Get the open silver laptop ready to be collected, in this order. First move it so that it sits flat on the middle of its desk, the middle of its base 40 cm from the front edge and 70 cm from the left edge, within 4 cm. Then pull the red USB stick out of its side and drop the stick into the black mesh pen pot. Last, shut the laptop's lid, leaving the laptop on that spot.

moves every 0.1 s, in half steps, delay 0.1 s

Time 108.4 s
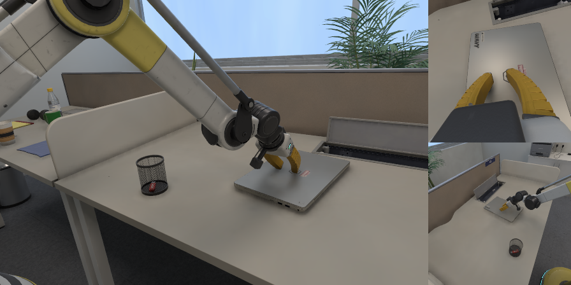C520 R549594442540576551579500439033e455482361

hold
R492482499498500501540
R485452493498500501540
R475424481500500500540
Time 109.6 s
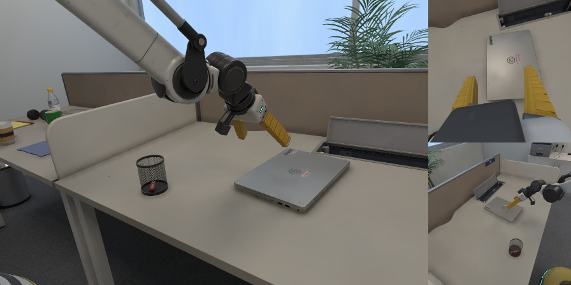C520 R528563425539577551579500439111e430454344

hold
R500500500
hold
hold
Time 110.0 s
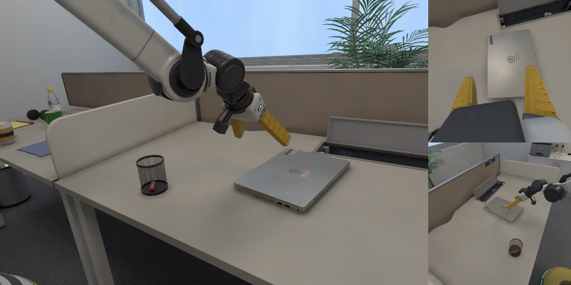C520 R527563425539577551579500439111e429453343

hold
hold
hold
hold
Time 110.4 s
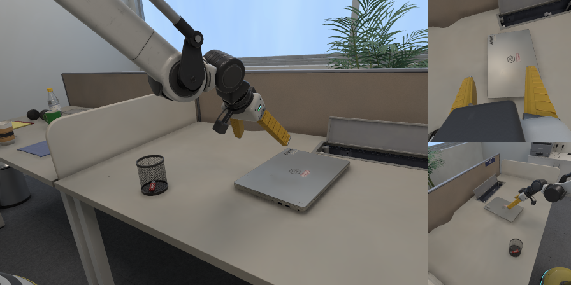C520 R527563425539577551579500439111e429453343

hold
hold
hold
hold
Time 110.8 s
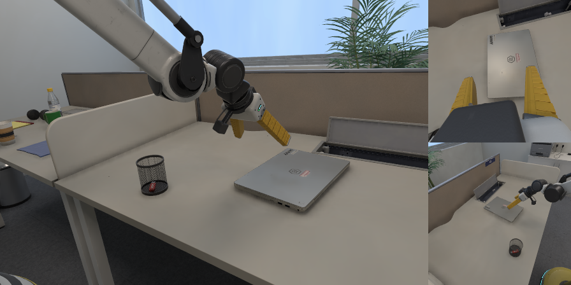C520 R527563425539577551579500439111e429453343

done
